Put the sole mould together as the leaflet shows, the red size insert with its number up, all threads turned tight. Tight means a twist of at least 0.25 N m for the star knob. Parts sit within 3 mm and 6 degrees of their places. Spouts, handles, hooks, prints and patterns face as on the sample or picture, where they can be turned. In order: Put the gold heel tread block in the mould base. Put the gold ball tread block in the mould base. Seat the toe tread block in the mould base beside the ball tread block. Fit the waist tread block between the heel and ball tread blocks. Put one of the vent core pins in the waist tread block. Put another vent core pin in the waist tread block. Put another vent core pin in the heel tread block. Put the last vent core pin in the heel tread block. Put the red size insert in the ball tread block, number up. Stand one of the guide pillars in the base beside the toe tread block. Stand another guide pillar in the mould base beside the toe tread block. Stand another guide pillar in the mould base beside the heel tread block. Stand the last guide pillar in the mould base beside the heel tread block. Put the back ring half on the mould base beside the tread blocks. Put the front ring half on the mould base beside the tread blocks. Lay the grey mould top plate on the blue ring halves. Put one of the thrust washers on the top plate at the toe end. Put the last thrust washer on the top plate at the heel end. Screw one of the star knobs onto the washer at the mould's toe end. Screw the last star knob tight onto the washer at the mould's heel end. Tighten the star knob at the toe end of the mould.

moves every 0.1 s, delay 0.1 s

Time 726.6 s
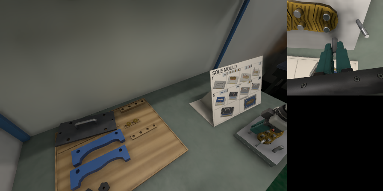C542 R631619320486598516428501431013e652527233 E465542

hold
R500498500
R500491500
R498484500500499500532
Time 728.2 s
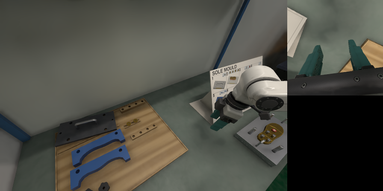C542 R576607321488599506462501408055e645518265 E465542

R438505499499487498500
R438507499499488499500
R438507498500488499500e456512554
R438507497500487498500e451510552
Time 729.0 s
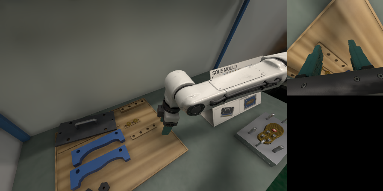C542 R522612318493600500499500400055e608528311 E465542

R440506483500487498500
R441505479500487498500
R443504475501487498500e434508515
R445504473501487499500e433504510
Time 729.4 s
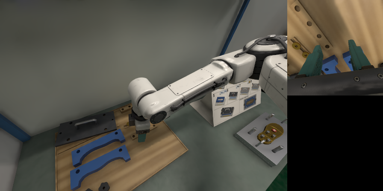C542 R496615311496600499519500402055e581533322 E465542

R446504470501487499500
R449503469500488498500
R456501471501490499500
R465502475501492499500e455502494
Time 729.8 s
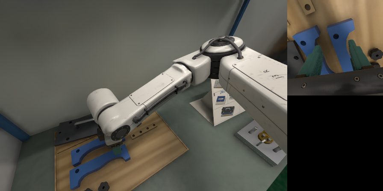C542 R470616297499600499539500408055e547535324 E465542

R477501483500494500500
R486500490500496500500
R494500495
hold
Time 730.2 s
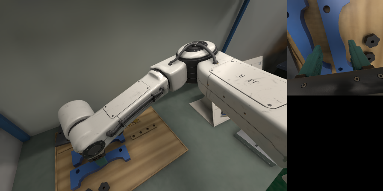C542 R462617290500600500546500411055e538536323 E465542

hold
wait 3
R501500500
hold
hold
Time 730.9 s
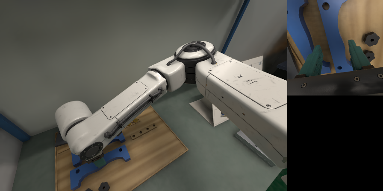C542 R461617290500600500546500411055e538537322 E465542

hold
R500510500
R500520500500499500500
R500523500
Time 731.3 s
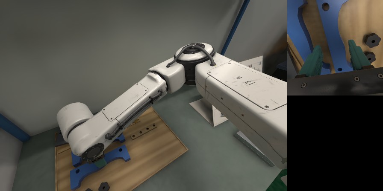C542 R461620290500600500546500411055e538538322 E465542

R501520499
R501518499
R500514500
R500508500
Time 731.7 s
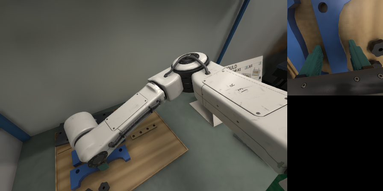C542 R461629290500600500547500412055e537544322 E465542

hold
hold
R500499500500500500460
R500499500500500500460
R500500500500500500460
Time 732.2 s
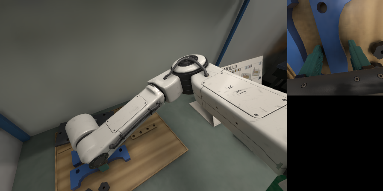C542 R461630290500600500547500412055e537545321 E465542

R500500500500500500460
R500500500500500500460
R500499500500500500490
R500498500500500500490
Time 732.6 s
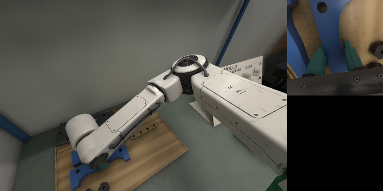C542 R461630290500600500547500412039e537545321 E465542

R500492500500500500490e499491501
R502484502
R510477507
R522473514
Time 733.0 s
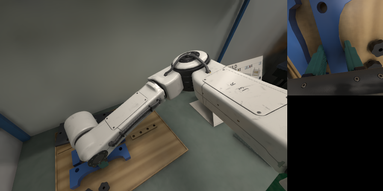C542 R462627290500600500547500412039e537543322 E465542

R532476522
R539480527e546482506
R543485529e548483504
R543487529e550482501
